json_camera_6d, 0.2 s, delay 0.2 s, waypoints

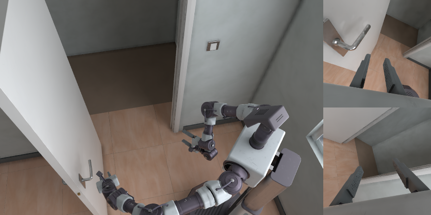R 151 196 1891, -71 -43 56, -2 -78 -62, 81. L -319 379 1551, -33 -18 93, 90 -35 25, 35. Camera 2555, 1 -55 -84
{"right": {"position": [0.151, 0.196, 1.891], "rotation": [-0.706, 0.452, -0.544, -0.021, -0.782, -0.622], "gripper": 0.081}, "left": {"position": [-0.319, 0.379, 1.551], "rotation": [-0.279, -0.919, -0.278, 0.902, -0.350, 0.253], "gripper": 0.035}}

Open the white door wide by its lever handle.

{"right": {"position": [0.150, 0.196, 1.892], "rotation": [-0.706, 0.446, -0.549, -0.015, -0.785, -0.619], "gripper": 0.081}, "left": {"position": [-0.299, 0.383, 1.522], "rotation": [-0.283, -0.917, -0.280, 0.903, -0.353, 0.243], "gripper": 0.070}}
